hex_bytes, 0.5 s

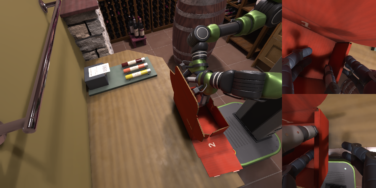R 165 548 437, -27 92 -29, -29 21 93, 54, tips 0 -37 145, 12 35 147, -12 35 146. L 153 519 375, -40 90 18, -44 -37 82, 70, tips 0 43 146, 12 -43 147, -12 -44 147. Base. Camera 1410, -10 78 61, 99 12 0

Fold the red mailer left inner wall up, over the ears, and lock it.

80D7C969980080080085D80080080080080080080080080086F481589905913C0EA5D80079F801800853801800855801800800800
